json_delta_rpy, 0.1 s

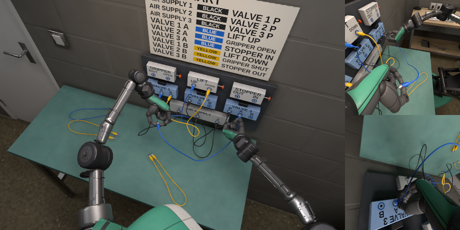R 712 -96 230, 100 -1 -1, -1 59 -81, 0, tips 15 40 125, 23 60 126, 7 50 126, -10 40 66, -21 39 60. L 532 211 289, -59 -4 -81, -46 84 30, 2, tips 19 -34 106, 19 -57 108, 6 -45 64, -10 -43 57, -22 -42 52. Base. Camera 42 -32 1104, 56 20 -80, 34 -94 -1

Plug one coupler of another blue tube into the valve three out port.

{"right": {"position": {"x": 1.6, "y": 0.2, "z": -0.1}, "index": {"index_x": 0.1, "index_y": -0.4, "index_z": -1.2}, "ring": {"ring_x": 0.0, "ring_y": 0.0, "ring_z": -2.0}, "little": {"little_x": 0.0, "little_y": -1.0, "little_z": -1.0}}, "left": {"grip": 0.00}}
